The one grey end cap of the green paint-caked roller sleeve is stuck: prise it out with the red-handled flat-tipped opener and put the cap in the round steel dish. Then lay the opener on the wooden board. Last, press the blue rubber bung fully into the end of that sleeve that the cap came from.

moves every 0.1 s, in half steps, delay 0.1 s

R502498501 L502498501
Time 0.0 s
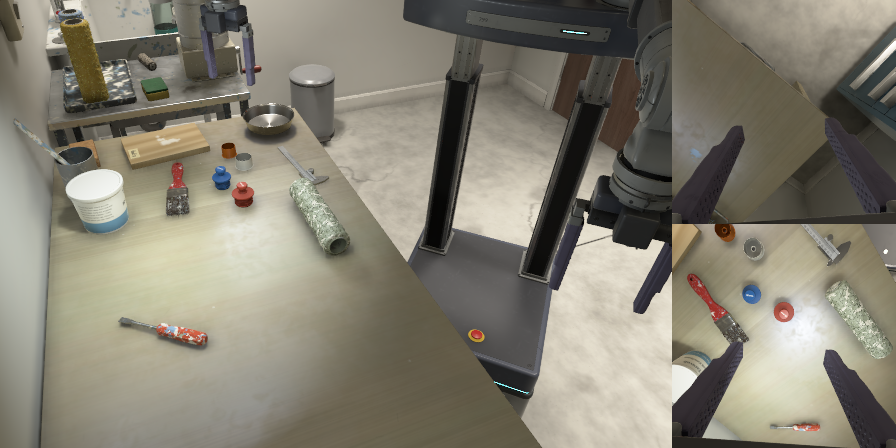C539 R448612507500600500592500460080e471549517 L577612356500600500592500460080e587549379

R502500501 L502502501
R502508501e500510500 L502508501e500510500
R500520500e500522500 L500520500e500522500
R501532498e500534500 L500534500e500534500
R501544498e500544500 L500544500e500544500
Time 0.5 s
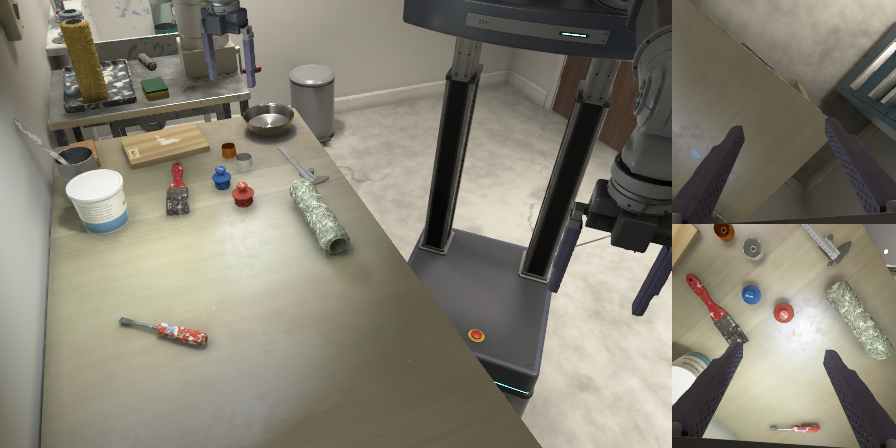C539 R448615507500600500592500460080e471553517 L577615356500600500592500460080e587553379

R502554501e500548500 L502554501e500548500
R502558501e500548500 L502560501e500548500
R502558501e500548500 L502560501e500548500
R502560501e500548500 L503560499e500548500
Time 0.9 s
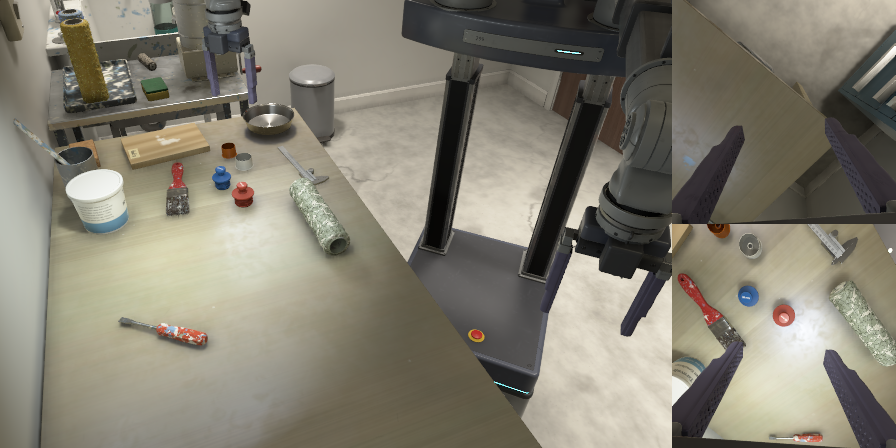C539 R448625507500600500592500460080e471563517 L577625356500600500592500460080e587563379

R502558501e500548500 L503558499e500548500
R502560501e500548500 L502562501e500548500
R500560500e500548500 L500560500e500548500
R500558500e500548500 L500558500e500548500
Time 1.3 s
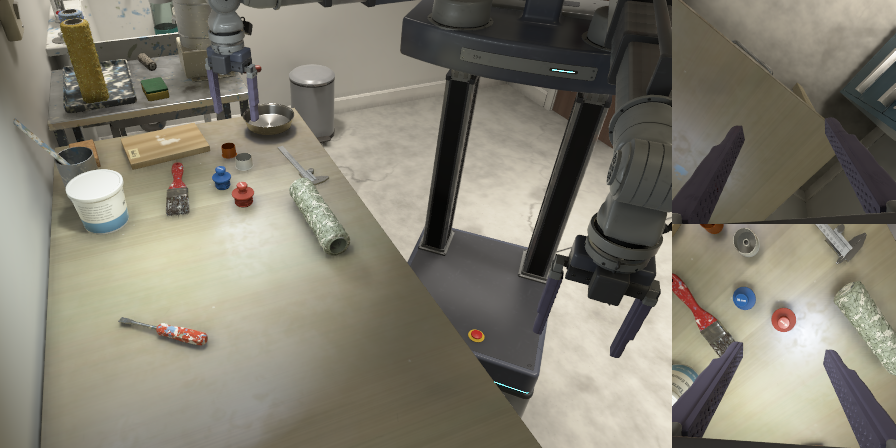C539 R448635507500600500592500460080e471573517 L578635356500600500592500460080e587573379

R500558500e500548500 L500558500e500548500
R503560499e500548500 L502560501e500548500
R502560501e500548500 L502560501e500548500
R502560501e500548500 L502560501e500548500
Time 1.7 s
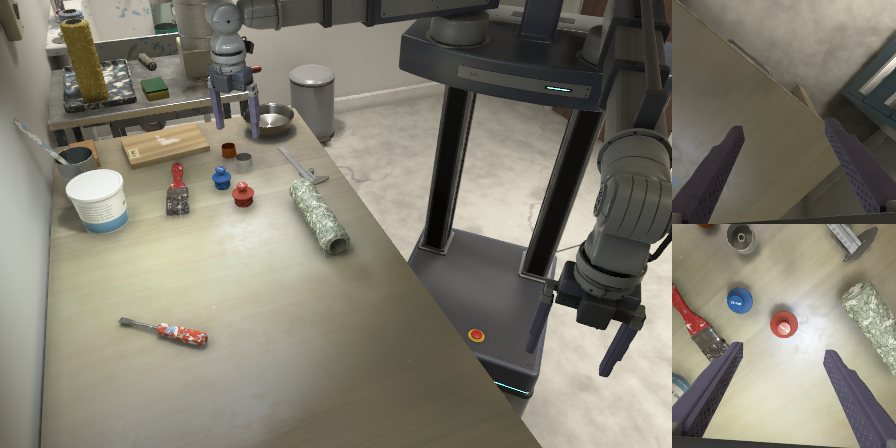C539 R448643507500600500592500460080e471581517 L577643356500600500592500460080e587581379

R502558501e500548500 L502560501e500548500
R500560500e500548500 L500560500e500548500
R500558500e500548500 L500558500e500548500
R500554500e500548500 L500556500e500548500
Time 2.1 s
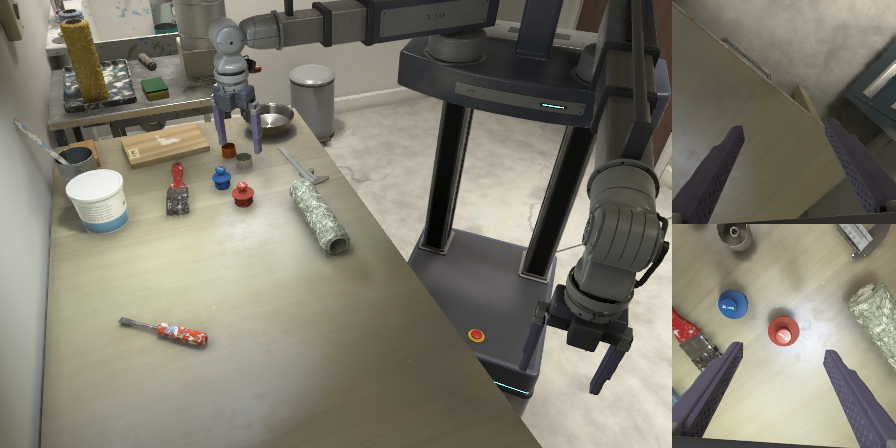C539 R448653507500600500592500460080e471591517 L577653356500600500592500460080e587591379

R502548501e502548501 L502548501e500548500
R503534499e502538501 L502536501e500538500
R503516499e500520500 L503518499e500520500
hold
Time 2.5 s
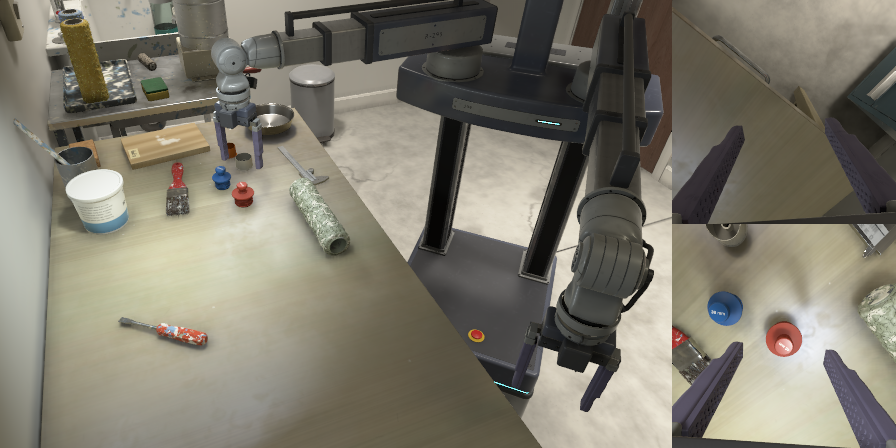C539 R448663507500600500592500460080e471600517 L577663356500600500592500460080e587600379

hold
hold
hold
R495498460500516500465 L502498524500502500500
R489498420500532500500 L503498546
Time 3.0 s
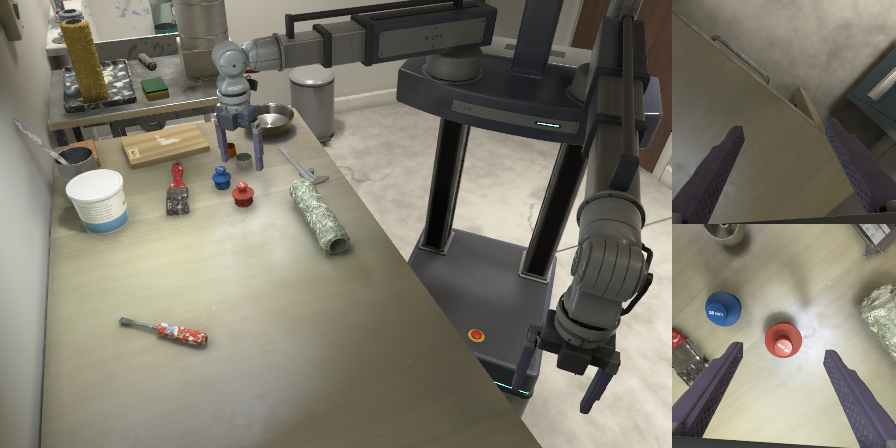C539 R448663506500600500592500460080e471601515 L578663356500600500592500460080e588601380

R483498393500540500500 L505498559500504500500
R484498396500542500500 L506498557500504500500
R485498394499542502500 L505498559500504500500
R485498394499542502500 L505498559500504500500
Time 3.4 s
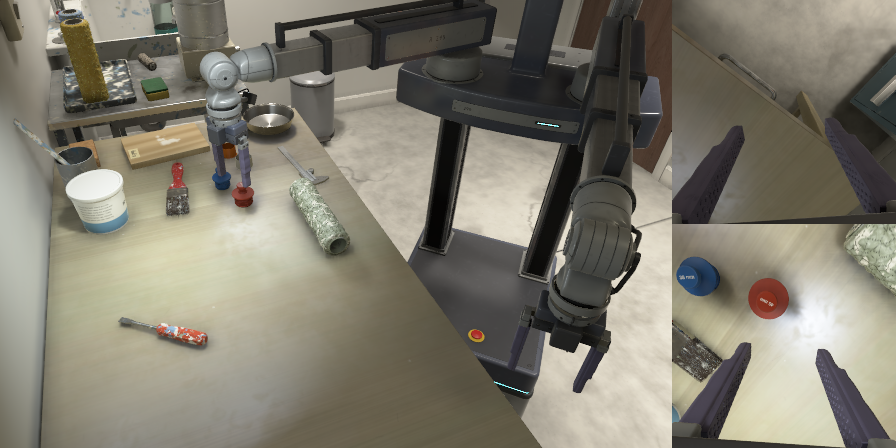C539 R445663486500600501577500436055e466601496 L578663368500600500591500458080e589601392

R485498394498542499500 L506498557500504500500
R484498396498542499500 L506498557500504500500
R486498397498542499500 L506498557500504500500
R486498397499540502500 L506498557500504500500
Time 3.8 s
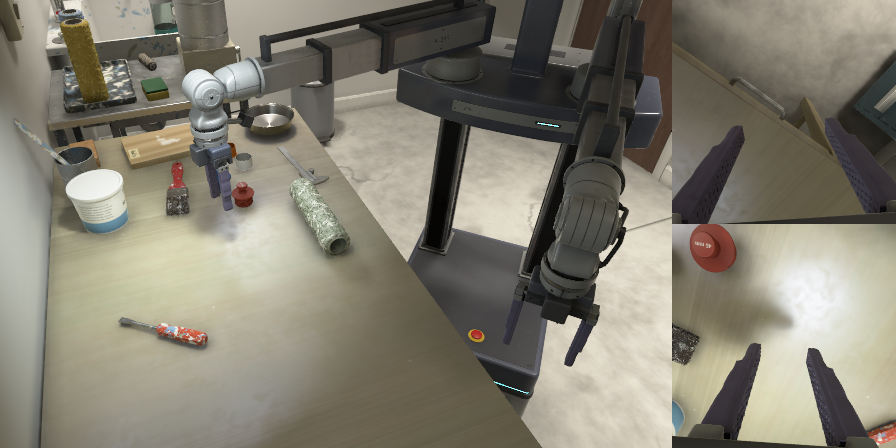C539 R441663465500600501556500417045e461601477 L579663379500600500590500455080e590601403

R485498394499542502500 L505498559500504500500
R486498397500542500500 L505498559502504501500
R485498394498542499500 L505498559502504501500
R487498395498540499500 L506498557500504500500
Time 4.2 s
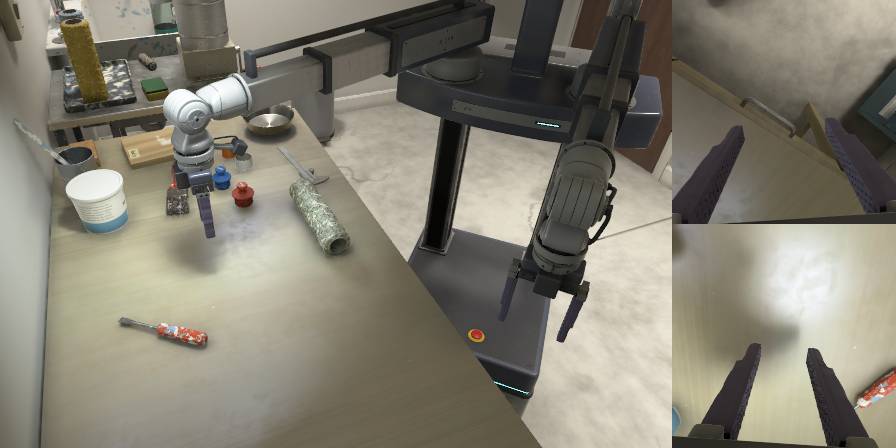C539 R438663444500600501530501404045e457601458 L580663391500600500588500453080e592601414

R486498397499540502500 L506498557500504500500
R484498396499542502500 L505498559500504500500
R484498396500542500500 L505498559500504500500
R485498394498542499500 L505498559500504500500
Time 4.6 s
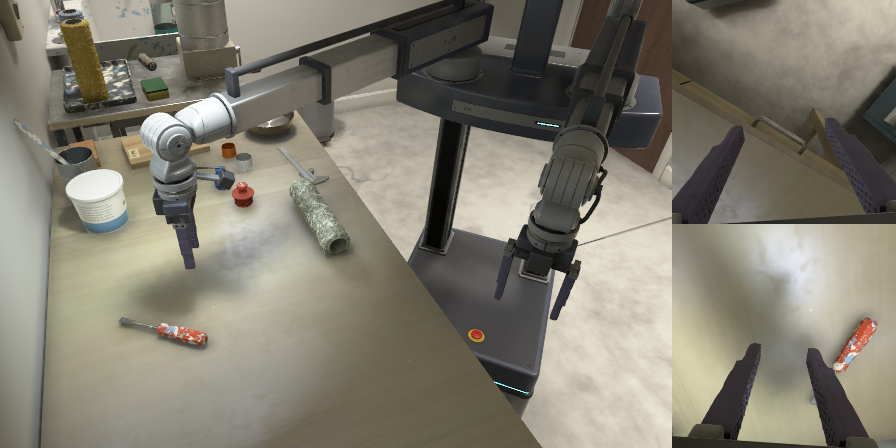C539 R435663423500600500502500400045e452601438 L581663402500600500587500451080e594601425

R487498395498542499500 L506498557500504500500
R487496402497540501500 L506498554500504500500
R492496435499526502500 L504498537
hold
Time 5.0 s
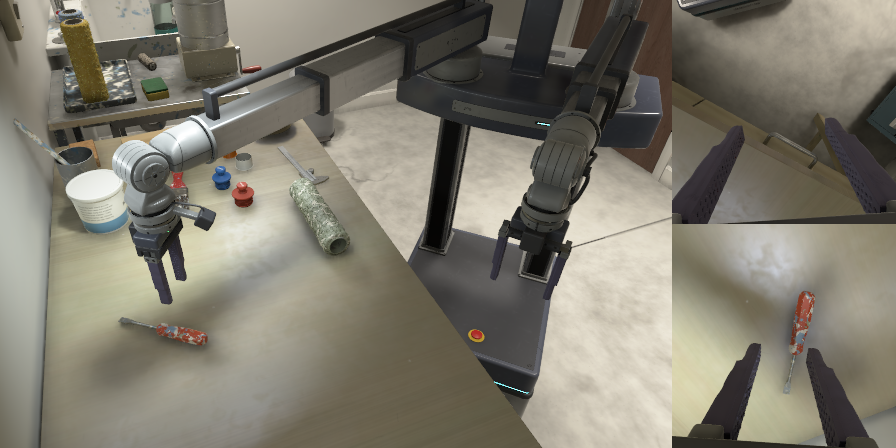C539 R432663405500600500477500403045e449601423 L582663412500600499586499448080e595601434

hold
hold
hold
hold
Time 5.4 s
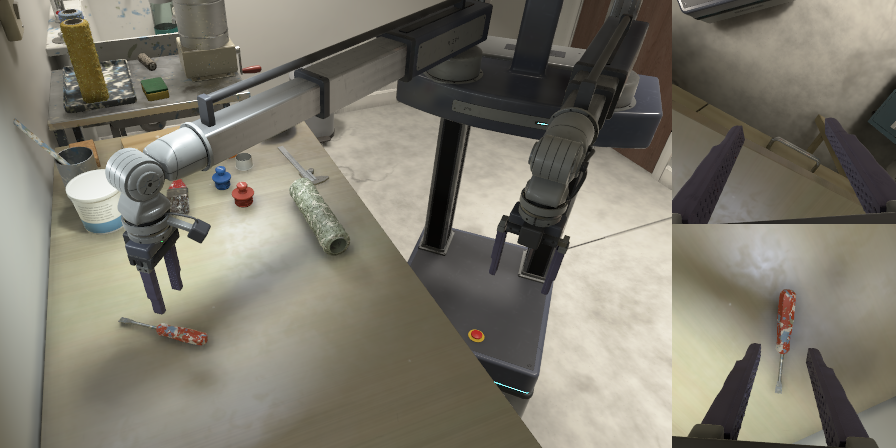C539 R432663402500600500473500404045e449601421 L582663414500600500586500448080e595601435

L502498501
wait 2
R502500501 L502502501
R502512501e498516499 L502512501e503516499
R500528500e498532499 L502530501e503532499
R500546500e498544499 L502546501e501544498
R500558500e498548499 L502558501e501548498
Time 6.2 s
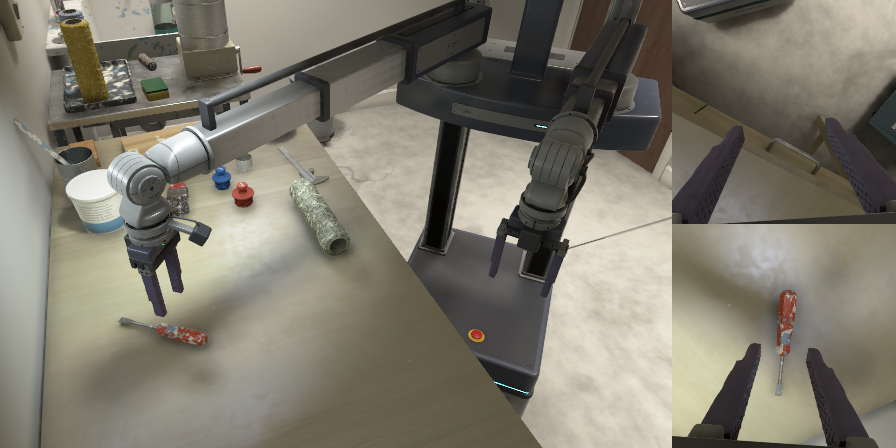C539 R432666402500600500473500404045e449603421 L582666414500600500585500448080e595603435

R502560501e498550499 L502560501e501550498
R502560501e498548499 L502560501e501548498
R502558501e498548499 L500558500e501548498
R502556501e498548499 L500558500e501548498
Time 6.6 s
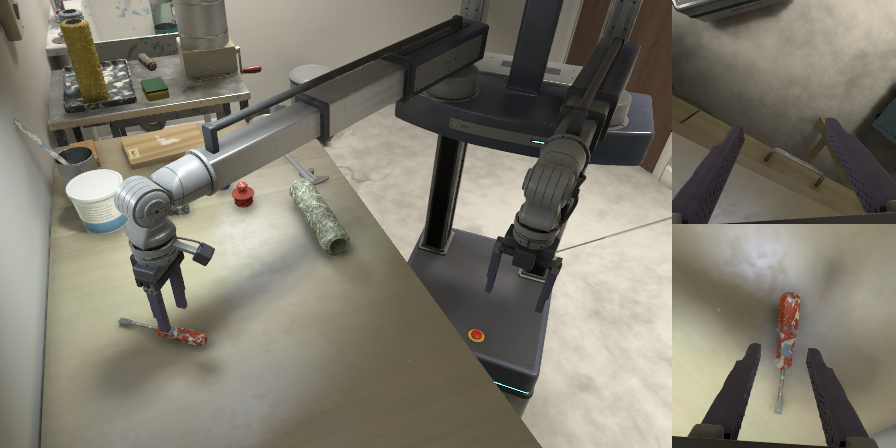C539 R432676402500600500473500404045e449613421 L582676414500600500585500448080e595613435

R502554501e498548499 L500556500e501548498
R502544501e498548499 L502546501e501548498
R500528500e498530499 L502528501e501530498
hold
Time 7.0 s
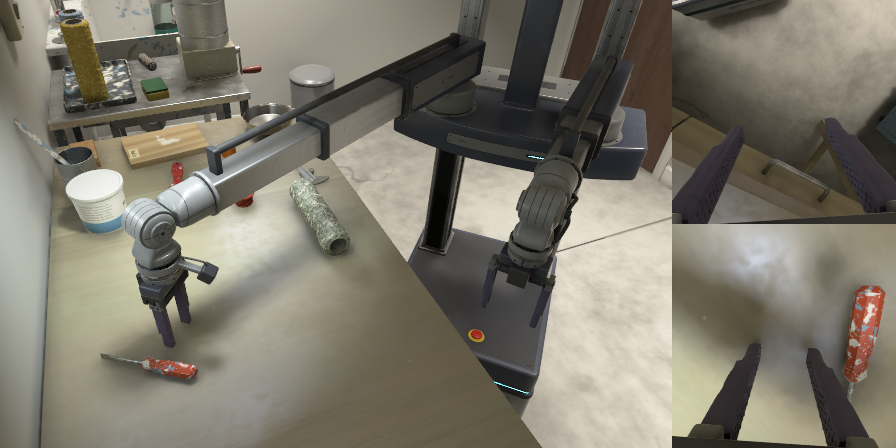C539 R432686402500600500473500404045e449623421 L582686414500600500586500448080e595623435

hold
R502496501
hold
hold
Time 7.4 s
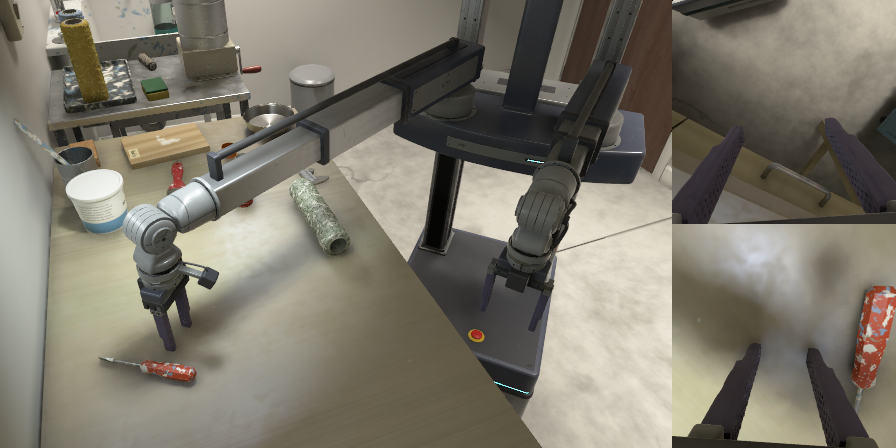C539 R432688402500600500473500404045e449625421 L582688414500600500586500448080e595625435

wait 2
R500496500 L502496501
R500486500e498488499 L502486501e501488498
R502470501e498472499 L500470500e501472498
R502456501e498460499 L500458500e501460498
